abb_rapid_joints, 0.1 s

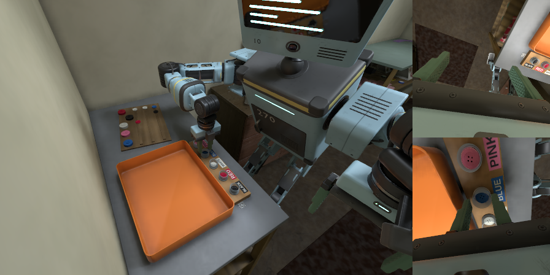R joints 118 40 -90 131 -93 90 9, 375 -139 65, 1 -1 -100, -99 16 -1, 37. L joints 0 125 48 100 -59 96 -146, 461 363 299, 0 1 -100, 0 -100 -1, 110. Torso joints 359. Base. Camera 748 319 628, -48 -59 -65, -78 62 3
T_ROB_R: MoveAbsJ [117.7,40.2,-90.3,130.6,-93.5,90.4,9.4], vmax, fine, tool0;
T_ROB_R: g_MoveTo 36.7;
T_ROB_L: MoveAbsJ [0.1,124.8,48.4,100.0,-58.9,96.2,-145.5], vmax, fine, tool0;
T_ROB_L: g_MoveTo 110.0;
Set_torso [358.5];
Set_base [0.0,0.0,0.0];

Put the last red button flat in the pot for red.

T_ROB_R: MoveAbsJ [119.6,43.9,-88.9,130.8,-90.6,91.3,6.0], vmax, fine, tool0;
T_ROB_L: MoveAbsJ [0.1,124.9,48.4,100.0,-58.8,96.2,-145.4], vmax, fine, tool0;
Set_base [-0.1,0.1,0.0];
